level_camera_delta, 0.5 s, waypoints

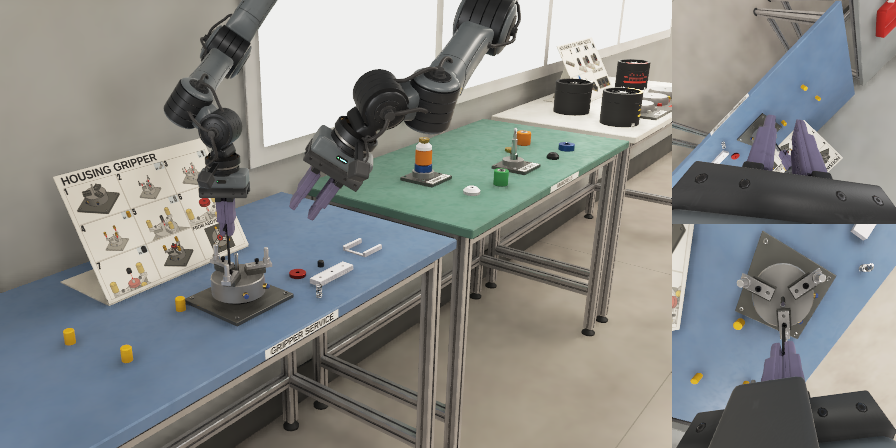R -229 540 1380, 0 100 0, 100 0 -5, 4. L -52 382 1072, -55 82 15, -83 -55 -4, 22. Base. Camera 727, 0 36 93, 100 1 0

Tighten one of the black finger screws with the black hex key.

R502507499500500500499 L500500500 B500500500
